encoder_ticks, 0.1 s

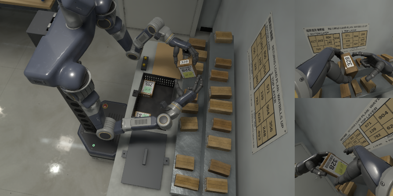R joints 29 26 -36 84 111 -50 -11, 538 -11 368, -9 100 0, 91 8 39, 96, tips 15 -12 123, 24 105 125, 6 106 126, -10 40 66, -21 39 59. L joints 9 30 -16 121 23 -80 33, 519 63 395, 36 -59 -72, -92 -8 -39, 69, tips 15 -4 124, 24 -88 125, 7 -88 125, -10 -43 56, -22 -41 51. Torso joints 653. Base. Camera 448 -649 1312, -8 47 -88, 98 18 0
2374,2338,1635,3005,3316,1480,1917,96,15,-12,123,24,105,125,6,106,126,-10,40,66,-21,39,59,2150,2395,1866,3423,2315,1142,2429,69,15,-4,124,24,-88,125,7,-88,125,-10,-43,56,-22,-41,51,653,0,0,2048

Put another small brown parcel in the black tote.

2374,2338,1634,3005,3315,1479,1917,96,15,-11,124,24,105,125,6,106,126,-10,40,66,-21,39,59,2150,2395,1866,3424,2315,1141,2429,54,17,-21,124,22,-79,125,6,-82,125,-10,-42,56,-21,-41,52,653,0,0,2048
